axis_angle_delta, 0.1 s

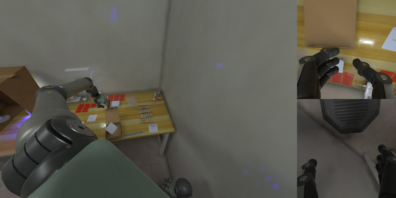R 255 -51 720, 0 0 -100, 0 100 0, 126, tips 0 -75 145, 23 74 147, 0 74 147, -23 74 147. L 386 760 875, 20 2 -98, -72 69 -13, 28, tips 0 22 144, 23 -23 146, 0 -23 146, -23 -23 146. Camera 119 53 1574, 58 43 -69, 60 -80 0

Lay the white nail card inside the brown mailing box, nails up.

right position: 0.0 0.0 0.0; rotation: 0.65 -0.76 -0.01 0.1
left position: -1.6 -2.5 -1.4; rotation: -0.05 0.20 -0.98 18.4; gripper: 2.7; thumb: 0.0 0.3 0.1; index: 0.0 0.0 0.1; middle: 0.0 0.0 0.1; ring: 0.0 0.0 0.1
